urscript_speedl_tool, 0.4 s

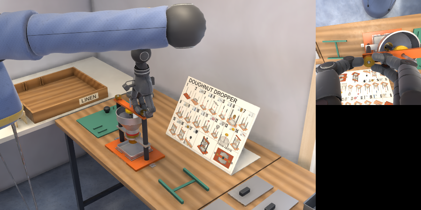R -84 794 1385, -1 100 0, -47 -1 88, 17, tips 0 -22 158, 15 17 160, -15 17 160. Base. Camera 1036, -2 48 88, 100 3 0

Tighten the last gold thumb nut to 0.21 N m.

speedl(in_tool([0.002, -0.001, 0.001, 0.01, 0.01, 1.83]), a=5)
rq_move(252)
set_thumb([0.000, 0.000, 0.000])
set_index([0.000, 0.000, 0.000])
set_middle([0.000, 0.000, 0.000])
set_base([0.000, 0.000, 0.000])
